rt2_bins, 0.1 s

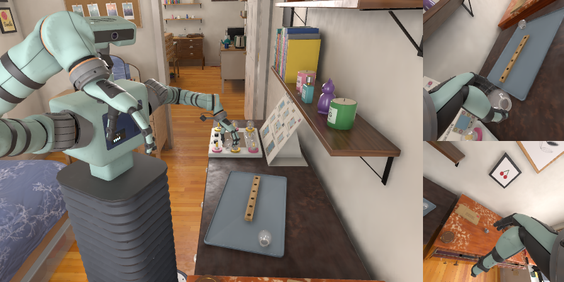R 452 -330 494, 0 0 -100, 100 0 0, 81, tips 13 -10 103, 18 89 104, 3 90 105. L 305 395 139, 1 -1 -100, -99 12 -1, 41, tips 13 -12 105, 18 -66 105, 3 -65 105. Base. Camera 811 -661 713, -44 78 -43, 88 48 -2

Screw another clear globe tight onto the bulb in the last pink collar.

0 128 128 128 128 128 128 0 128 128 128 128 128 128 128 128 128 110 144 127 128 128 131 171 128 128 128 128 128 128 128 128 128 128 128 128
